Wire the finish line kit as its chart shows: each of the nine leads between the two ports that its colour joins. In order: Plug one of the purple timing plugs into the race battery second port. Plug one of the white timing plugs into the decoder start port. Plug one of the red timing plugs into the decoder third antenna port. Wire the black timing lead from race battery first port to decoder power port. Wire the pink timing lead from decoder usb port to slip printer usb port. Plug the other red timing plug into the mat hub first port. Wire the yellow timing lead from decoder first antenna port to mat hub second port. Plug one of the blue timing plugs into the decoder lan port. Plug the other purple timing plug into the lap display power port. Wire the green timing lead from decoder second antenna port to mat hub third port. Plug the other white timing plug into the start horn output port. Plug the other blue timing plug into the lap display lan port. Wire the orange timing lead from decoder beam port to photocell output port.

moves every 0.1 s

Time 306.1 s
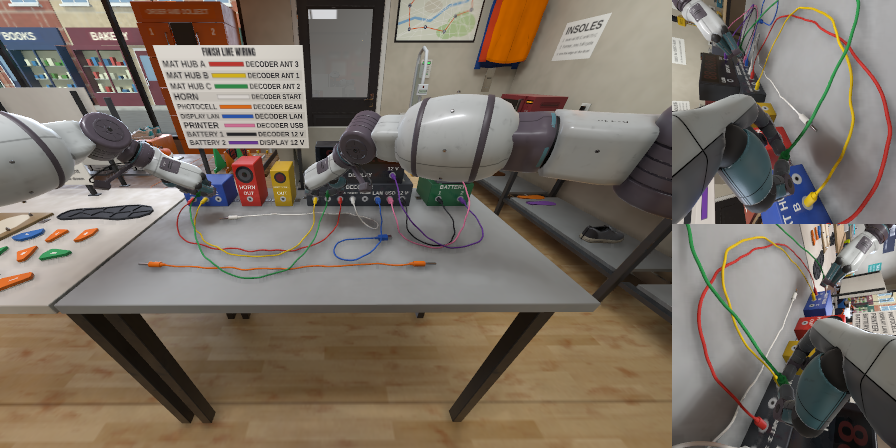C533 R493573412514574565401512507000t524544633i527572636m509556578e605520315 L393576416489575565401488498000t524455633i528427636m509444578e347529275 E500533

R490508530 L509506517t501490495i501511494
R495506521e486506507 L506503511t501494497i501507496
R499502511 L503500505i501506497
Rt502510495i502490494
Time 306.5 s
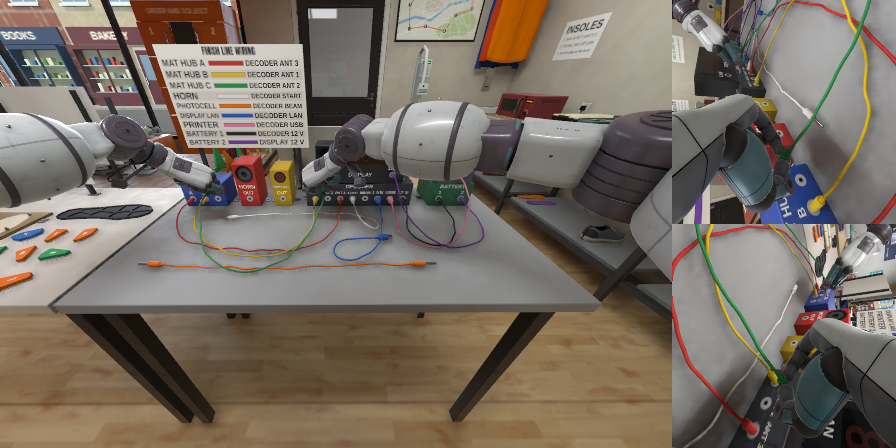C533 R490576421511575565401512503000t524544633i527572636m509556578e598523318 L396577421489575565401487498000t524455633i527427636m509444578e351530280 E500533

R500500500501500500500t501506497i501493496
hold
R500502500 L500502500
R502509499 L498509499
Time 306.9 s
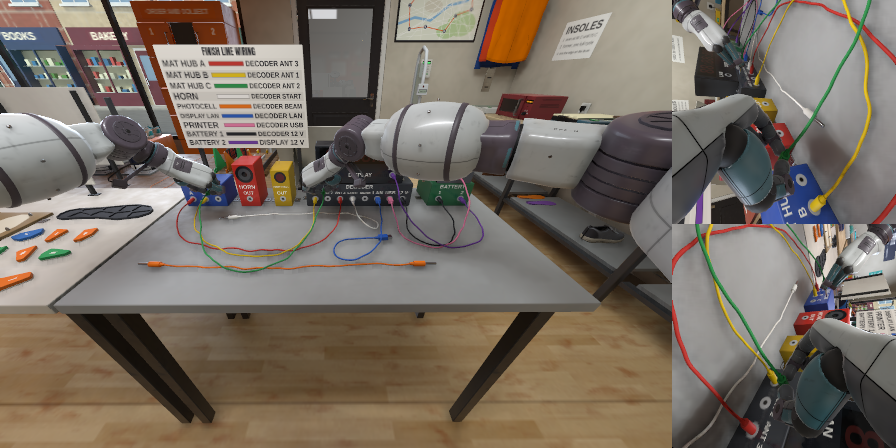C533 R490576421511574566401512503000t524543633i527572636m509556578e598523318 L396578421489575566401487498000t524455633i527427636m509444578e351530280 E500533

R504518498 L496517498i501507496
R505527500 L494525499501501499500e497509497
R506530503501500500500e504513500 L493527501
R505524507e501512501 L493523506
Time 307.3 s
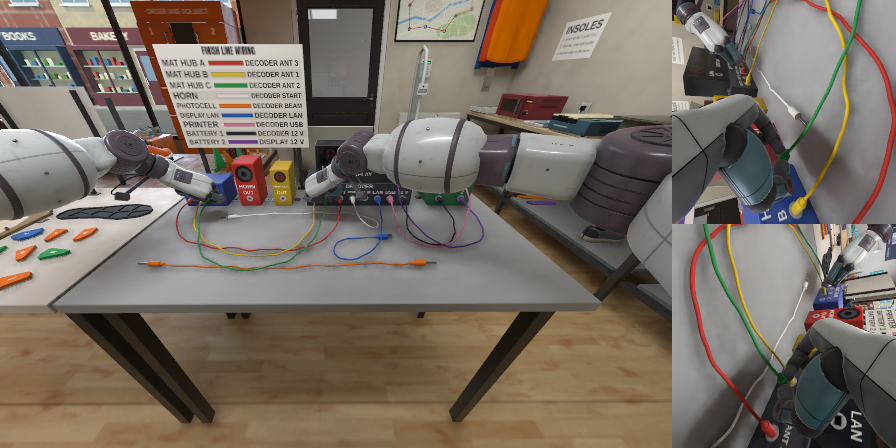C533 R492586421511574566401512503000t524543633i527572636m509556578e600527318 L393586421490574566401488498000t524455633i527427635m509444578e350533279 E500533

R503514510e497508502 L496514510
R501508509e494504503 L499506509
R500502507 L500502507501500500500
R500499507 L500500506
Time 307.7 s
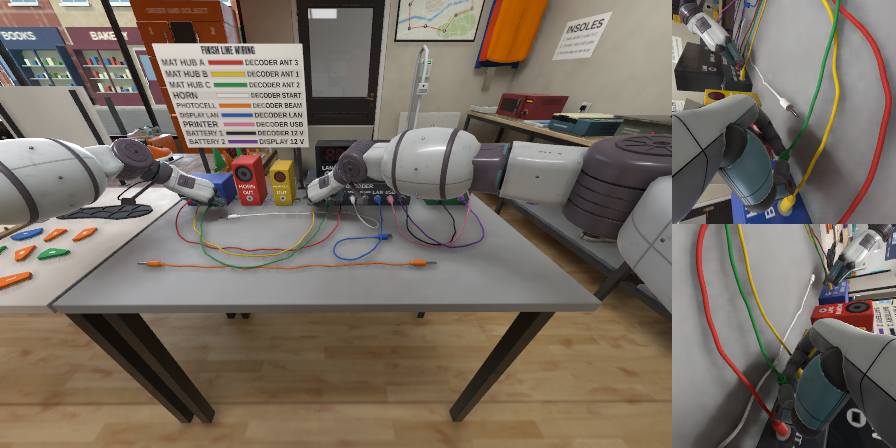C533 R493590425511574567401512503000t524543633i527572636m509556578e598530319 L392590424490574567401488498000t524455633i527427635m509444578e352535282 E500533

R500499507 L500500506
R500500508 L501500507
R501501507 L500500507
R500501505t501509496i502491496 L500500505
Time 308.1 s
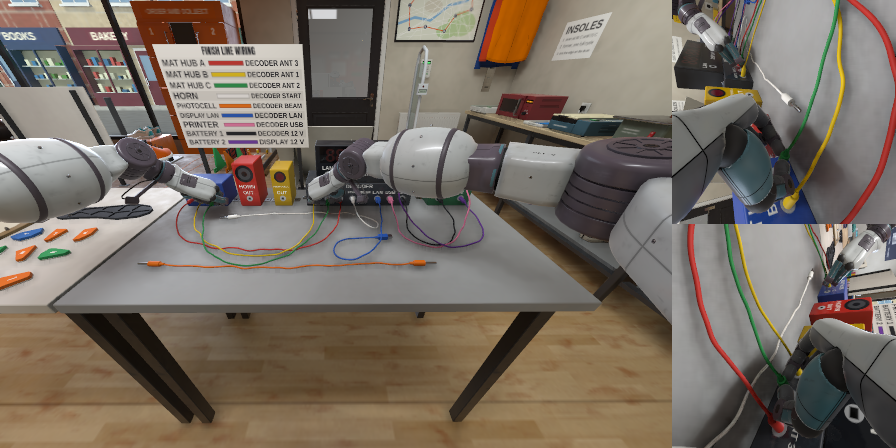C533 R493589428511574566401512503000t524543633i527571635m509556578e597531320 L392590427490574567401488498000t524455633i527427635m509444578e353536285 E500533

Rt501511495i502490495
Rt501512494i502488494 Lt500492496i502508496
Rt501514493i502487493 Lt500490495i502510495
Rt501511495i502490495 Lt500492496i501508496
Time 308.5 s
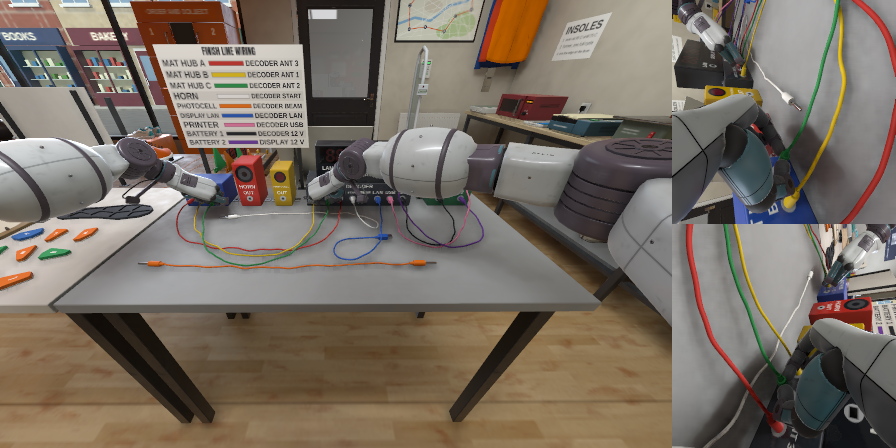C533 R493589428511574567401512503000t524543633i527571636m509556578e597531320 L392590428490574567401488498000t524455633i527427635m509444578e354536285 E500533

R500502502t501504498i501496498 Lt500497499i500503499
R500502500t500499500i500501500 L500501500t500501500i500499500
R500503500
R501504500t500499500i500502500 L499502500t500502500i500499500
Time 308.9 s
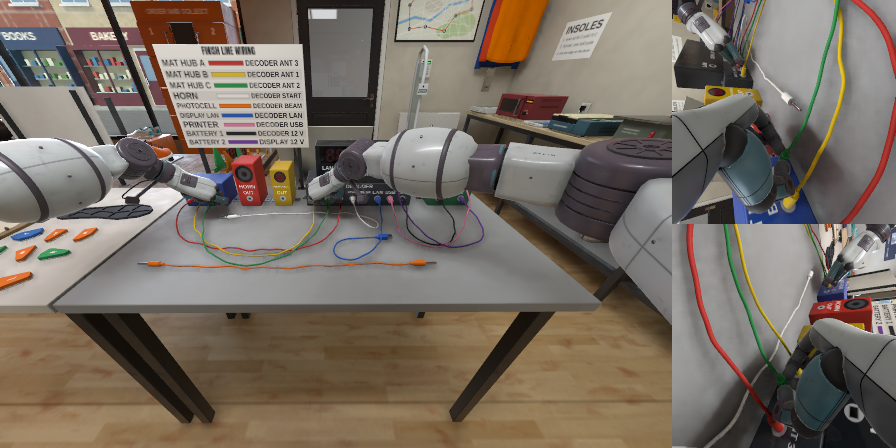C533 R493589428511574567401512503001t524542633i527571635m509556578e597531320 L392590427490573567401488498001t524456633i527426635m509444578e353536285 E500533

R501506500t500499500 L499504500i500499500
R501507500t500497500i500504500 L499505500t500503500i499498500m500501503
R500507500t500496500i500504500 Li500498500m500501505
Rt500497500i500505501 L500502500i500499500
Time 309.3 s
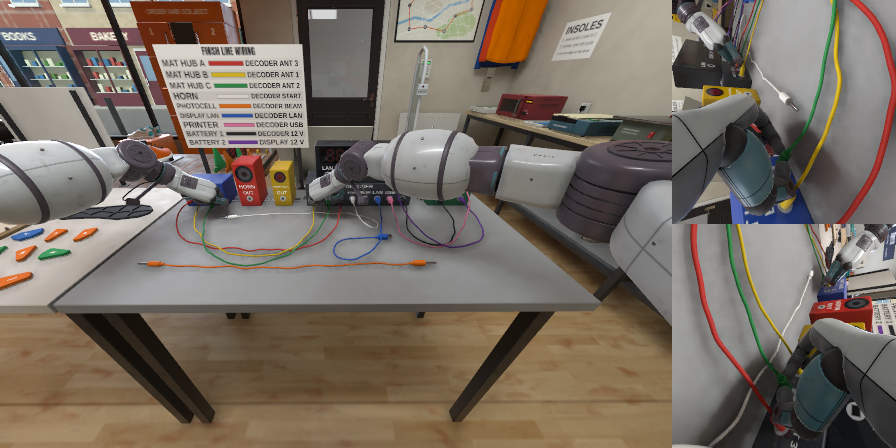C533 R494590428510574567401511503005t524539633i527573634m509556578e598532320 L392591427490573567401488498004t524459633i526424635m509445581e353537285 E500533

Rt500504500i500502501m500498515 Lt500497500i500502500m500500512
Rt500507500 Lt500494500i500505500
L499502501t500495500
Rt500501500 Lt500501500i500501500
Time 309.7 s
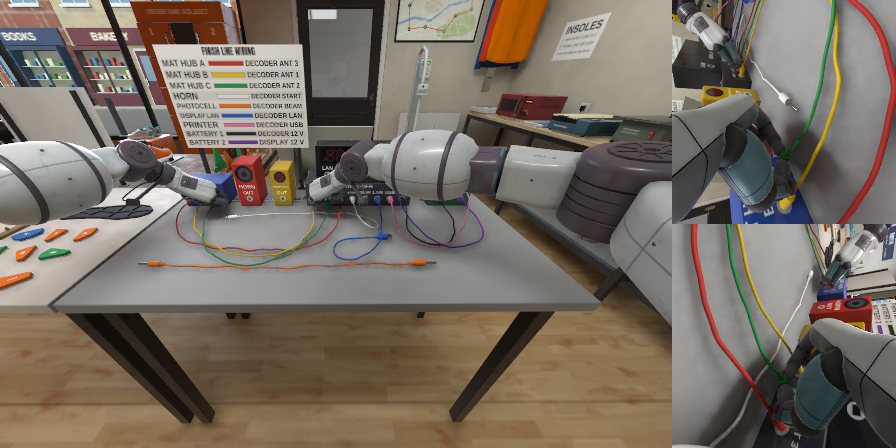C533 R494590428510574567401511503000t524543634i527573635m509554592e598532320 L392591427490573567401488498000t524456634i527427636m509446592e353537285 E500533

Rt501505497i501495498m500501499 Lt501495497i501506496m500500499
Rt501511494i502489495m500500496 Lt502489494i503512493m500501496
Rt502517491i503485492 Lt502483491i503516490
Rm500500496 Li503516491m500500496
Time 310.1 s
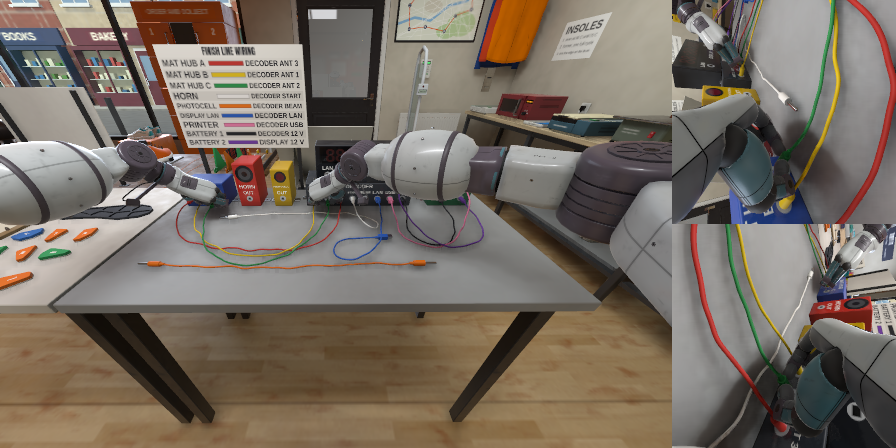C533 R494590428510574567401511503000t524544633i527572635m509554590e598532320 L392591427490574567401488498000t524456633i527427635m509446589e353537285 E500533

Rt502518491i503484491m500500496 L500501502i504517491m500500496
Rm500500496 Lt503483491m500500496
R499505502m500500496 L500501502m500500496
R499505503m500500496 L500503502m500500496
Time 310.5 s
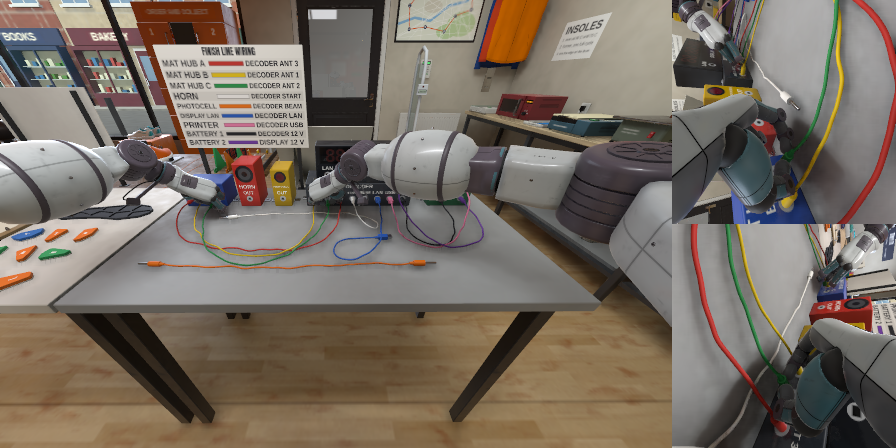C533 R493590428510574567401511503000t524544633i527572635m509554585e597532320 L392591428490573567401488497000t525456633i538430635m509446584e353537285 E500533

R500505505 L500504503
R500505506m500500496 L500504505m500500496
R500505508 L500504506
L499504506t503482490i492514491m500499498
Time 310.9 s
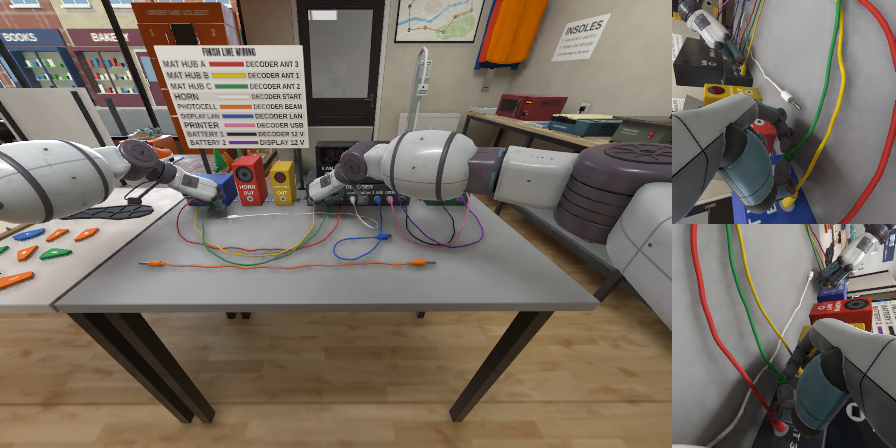C533 R493590429510574567401511502000t524544633i527572635m509554580e597533321 L392591429489573567401488497000t525456633i538431635m509446580e354537286 E500533

R500506508t502513493i502488493m500501499 L499504506t503486493i492511494
Rt501505498i501496498m500500501 Lt501495498i495505498
R500506506t500499500i500501500 Lt500501500i502501500m500501501
R500506506 Li504501500
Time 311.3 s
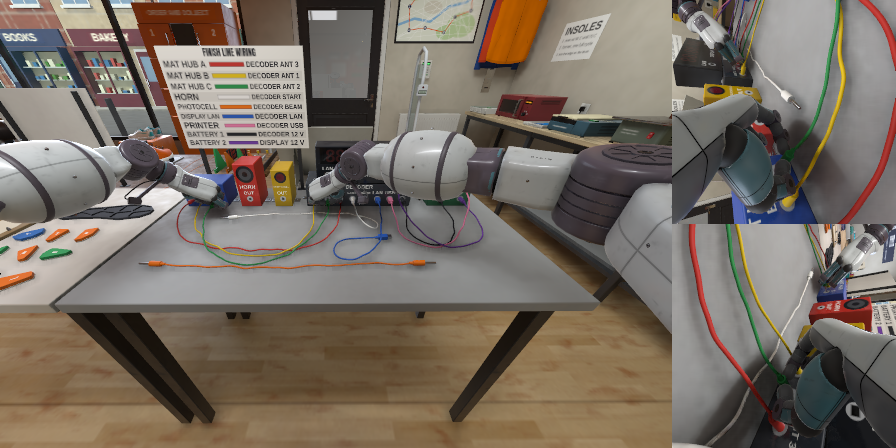C533 R493590429510574567401511502000t525543633i527572635m509554580e597533321 L392591429490573567401488498000t525456633i535429635m509445579e354537287 E500533

Rt499499500i499502500 Lt500502500i503500500
Rt500499500 Li501499500
Rt500497500i500505501 L499503502t500503500i499496500m500500504
Rt500496500i499507502 Lt500505500i493493500m500500508
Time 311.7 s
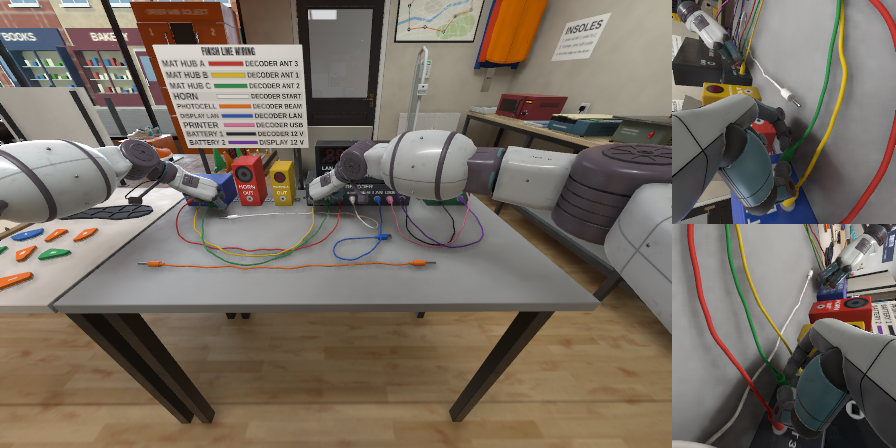C533 R493590429510574567401511502002t524541634i527572634m509554580e597533321 L392591430490574567401488498002t525459633i538427635m509446581e355537287 E500533

Li492493500
Ri499508502 Li496497500
Lt499500500
Rt500501500i499508502 Li498501500m500500503
